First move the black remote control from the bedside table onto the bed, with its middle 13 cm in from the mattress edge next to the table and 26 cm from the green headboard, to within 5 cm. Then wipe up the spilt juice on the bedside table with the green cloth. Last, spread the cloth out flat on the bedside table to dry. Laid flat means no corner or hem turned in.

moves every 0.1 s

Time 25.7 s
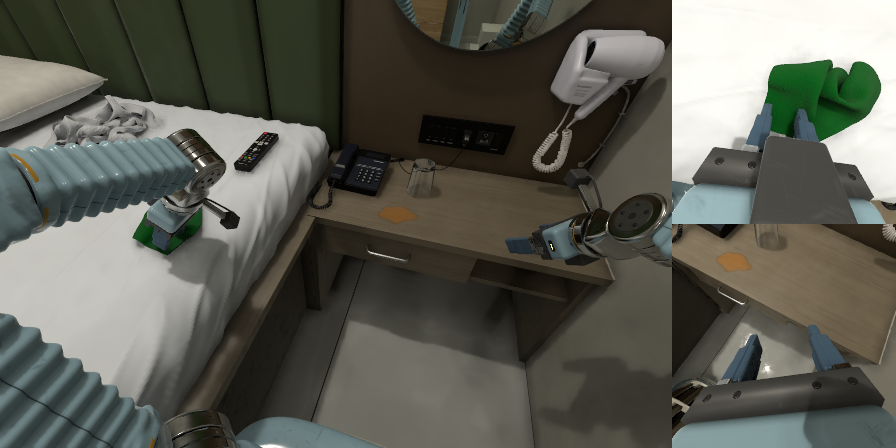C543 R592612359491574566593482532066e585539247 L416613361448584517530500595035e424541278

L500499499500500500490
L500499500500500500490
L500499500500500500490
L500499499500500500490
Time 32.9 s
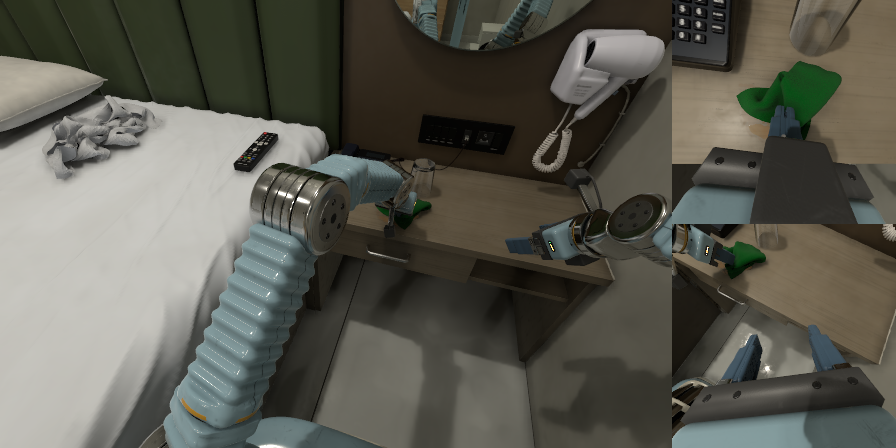C543 R595611358491574566593483532066e588537245 L546644416524581553591500458002e491563324

L535499486500504500500
L532498487500503499500
L518498486500502499500
L500498484
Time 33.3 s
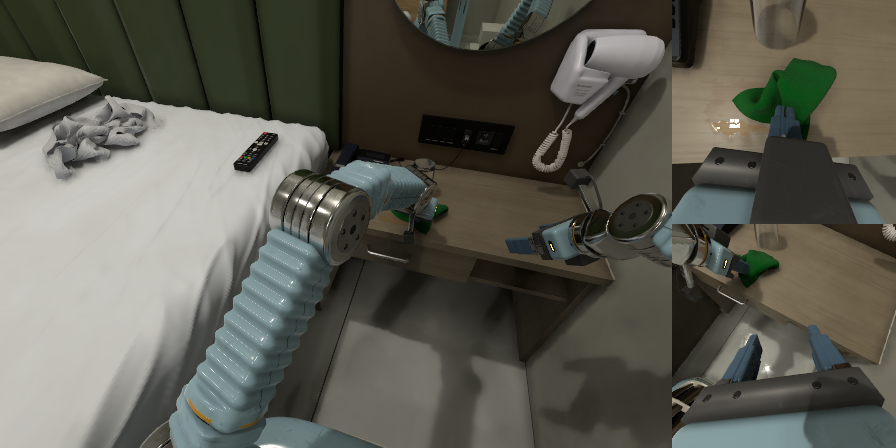C543 R595611358491574566593483532066e588537245 L556644411526581553589500455002e497564321

L483498483500500500500
L472499486500499500500
L466499494500498500500
L463499502499497500500
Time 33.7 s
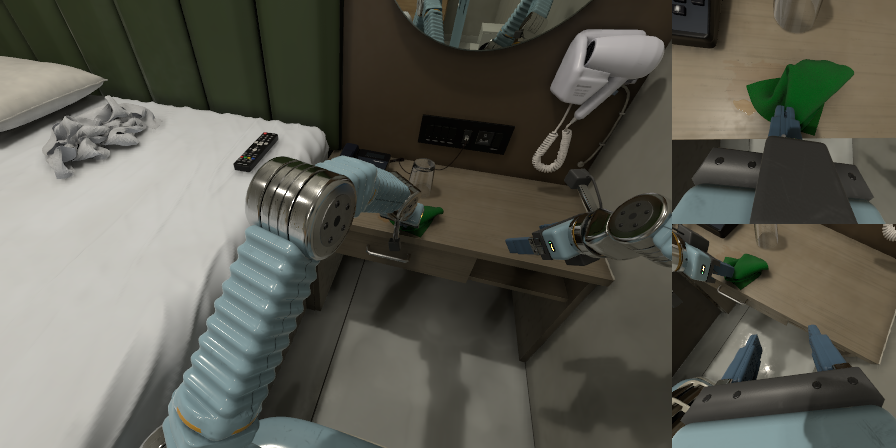C543 R595611358491574566593483532066e588537245 L547644406526580553590500456002e492557317

L463499508499496501500
L463498510500496501500
L463499511500496500500
L463499512500496500500
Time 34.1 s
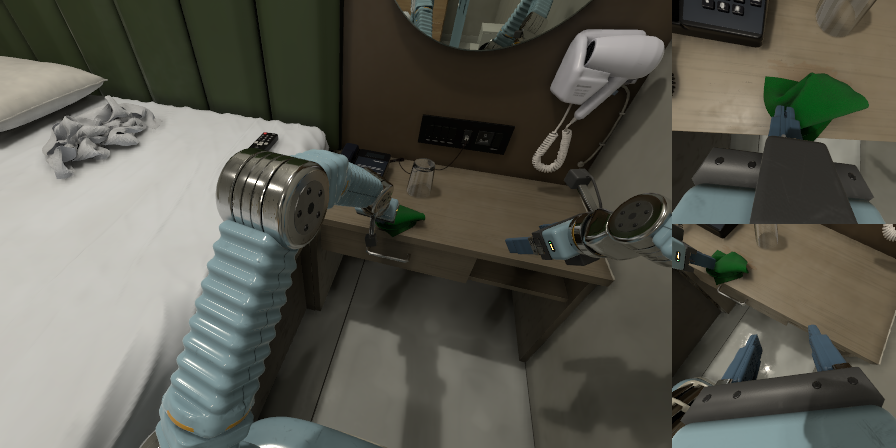C543 R595611358491574566593483532066e588537245 L532644410523581554592500462002e485555319

L465499512500496500500
L468498514500496500500
L479499518
L492499520500499500500
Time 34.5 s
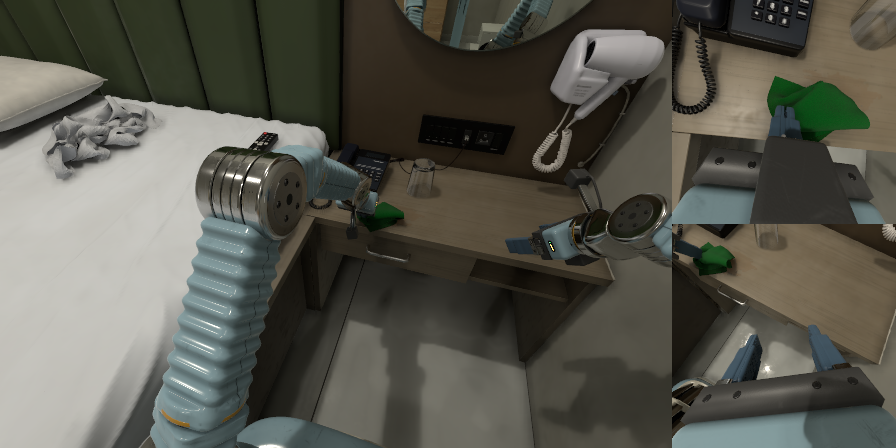C543 R595611358491574566593483532066e588537245 L520644417520581555594500466002e478555322

L510499511
L524498500500502500500
L533498493501504500500
L536499490500504500500
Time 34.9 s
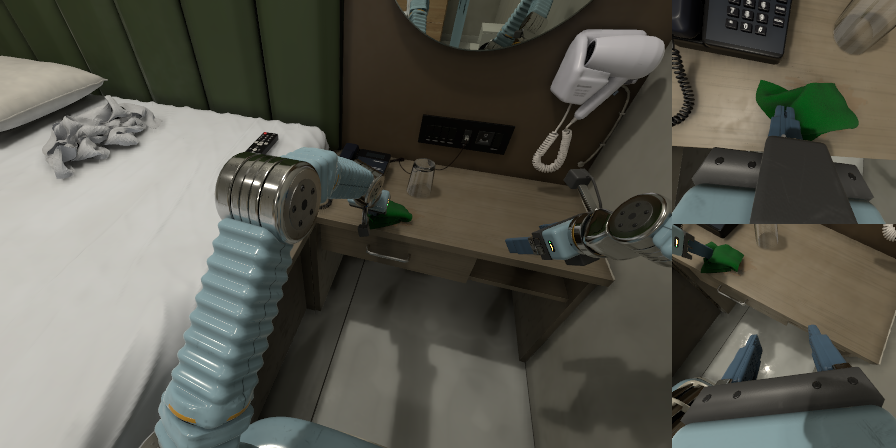C543 R595611358491574566593483532066e588537245 L529644417521581555593500463002e482558323

L537498489500504500500
L537499489500504500500
L537499490501504500500
L537499490500504499500
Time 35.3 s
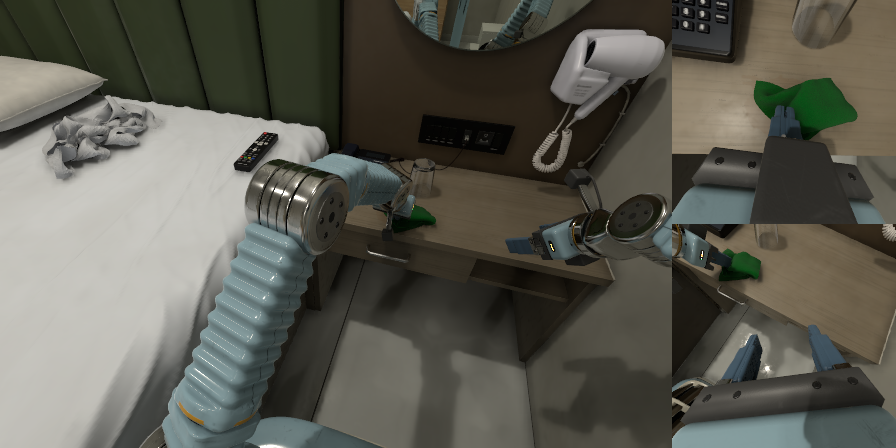C543 R595611358491574566593483532066e588537245 L545644413524581554591501459002e490560322

L536498490500504499500
L535498490500504500500
L529499492500503500500
L520498495
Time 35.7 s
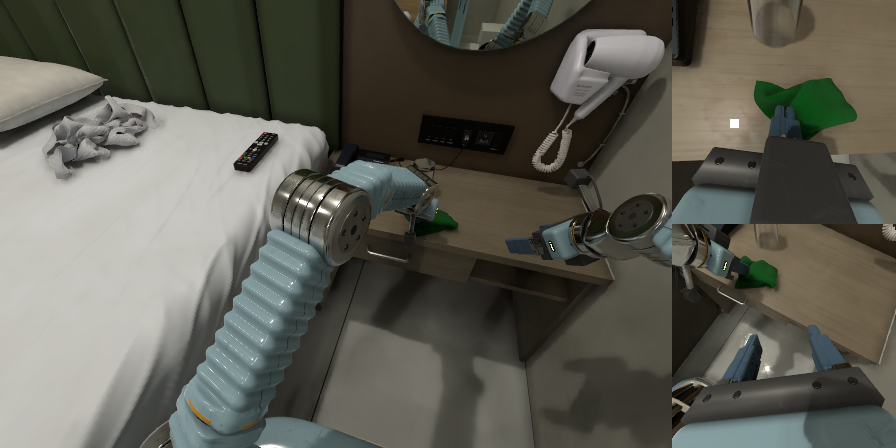C543 R595611358491574566593483532066e588537245 L557644410526581552589500455002e497564321

L511499497500501499500
hold
L500499500500501500500
hold
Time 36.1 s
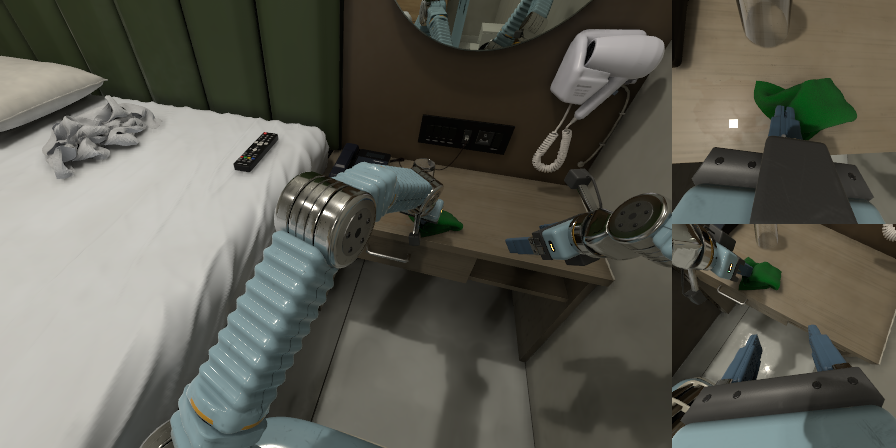C543 R595611358491574566593483532066e588537245 L560644410527581552589500454002e499565321

hold
L499491499501502499500
L500482499501504499500
L500467499502508499500
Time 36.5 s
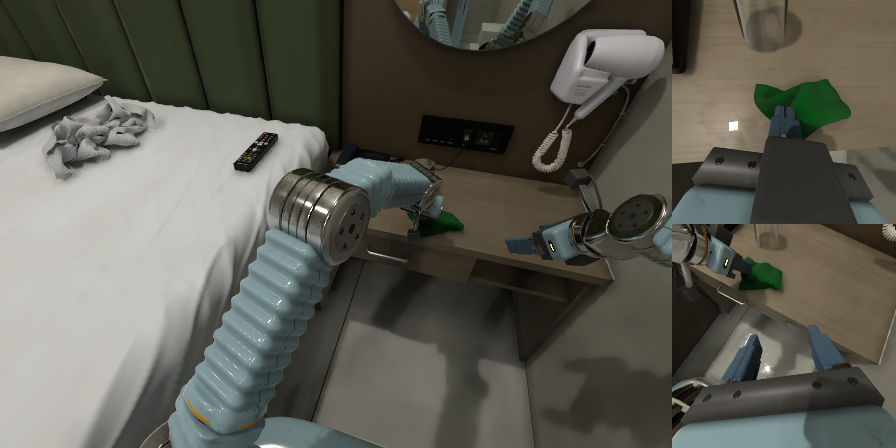C543 R595611358491574566593483532066e588537245 L560640409529580552587500451002e497563321

L500457500502511498500
L500447499503513497500
L500444499503513497500
L500443498503514498500
